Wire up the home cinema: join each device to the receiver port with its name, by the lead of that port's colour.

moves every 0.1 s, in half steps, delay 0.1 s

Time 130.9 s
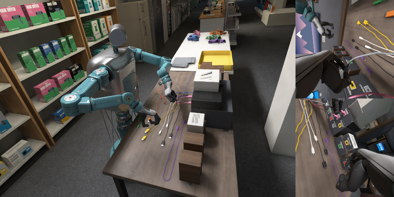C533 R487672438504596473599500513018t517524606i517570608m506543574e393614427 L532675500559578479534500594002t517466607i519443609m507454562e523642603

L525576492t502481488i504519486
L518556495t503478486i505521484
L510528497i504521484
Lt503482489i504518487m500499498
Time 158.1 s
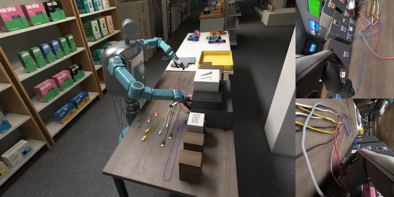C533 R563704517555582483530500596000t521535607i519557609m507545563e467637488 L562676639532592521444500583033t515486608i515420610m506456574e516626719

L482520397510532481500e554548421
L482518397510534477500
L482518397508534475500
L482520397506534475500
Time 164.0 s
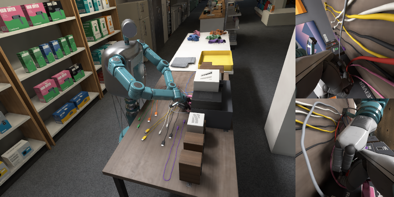C533 R564704517556581483530500596000t521535607i519557609m507545563e468637488 L557702518582544464540500592000t518465607i519449608m506456564e520656624

R506496498 L510504499
R500496500e504488498 L506504500
R496496502 L502504502
R496496502
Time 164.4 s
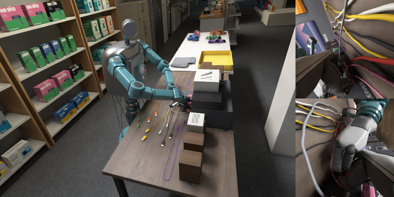C533 R563704517556581483530500595000t520536607i519557609m507545563e468636487 L557702518582544464540500592000t518465607i519449609m506455563e520656625

hold
Rt502529477i507471475
hold
Lt505470476
R496496502t501522484i505478482m500500502 L502502502t503476484i505519482m500500502
Rt499507494i502494493m500499507 Lt501491494i501502494m500503505
R496494502t497494499i499507498m500500508 L500502502t500504498i499489498m500501509
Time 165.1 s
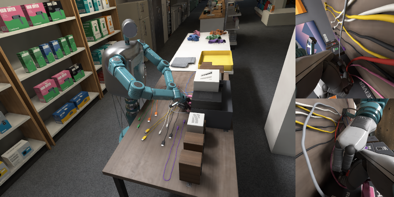C533 R563704517556581483530500595000t520536608i518557610m507545563e467636487 L557702518582544464540500592000t518464608i519449609m506455563e520656625

Rt498491499i499509498m500501507 Lt500506499i499487499
Rt498490500i498510499m500500506 Lt500508501i498488501m500500505
R500498500i499505500m500500502 L498498500t500504501i499495501m500500502
R492488503t499496500i500501500m500499502 L492490503m500500502
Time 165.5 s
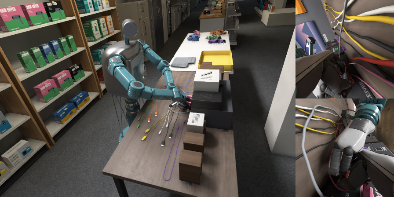C533 R562703517555582484529499596012t518528606i518565607m507544572e467635487 L557702519582544464540500592007t518469606i518437607m506456572e520656625

R482476505t499498500 L484478505i500501500
R475464508 L475464510i500501500
R469450511500502502500t498500500 L471458518
R468428499498512502500t498501500 L490468547
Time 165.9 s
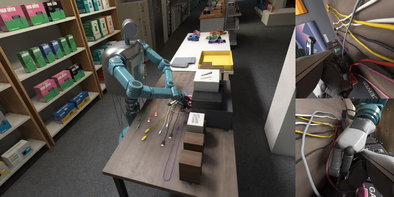C533 R559699518555582484529499596015t518525607i517567607m507543574e464632484 L554698520582544464540500592009t518470606i518436608m506457574e523655628

R471414484498522502500t499502500 L512482577e542494575
R470406476500530500500 L524488594500496502500e543490589
R466402473500538500500t499502500e446458476 L524486598502494504500
R453408462500546500500t501502500 L522486603505488508500
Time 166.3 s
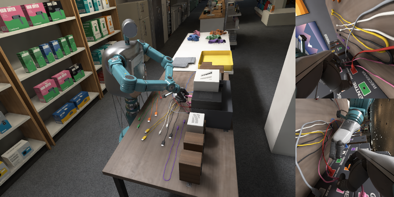C533 R553681516553581476542500591014t517526607i518567607m507543574e457618478 L555693534583544465539500592009t518470606i518436608m506457574e531653643

R441416447498552500500 L521482611505480512500
R429434436498556498500 L519482615505474518500
R422456430500560498500 L517480615506470522500
R418478426500560500500 L517478615506468522500
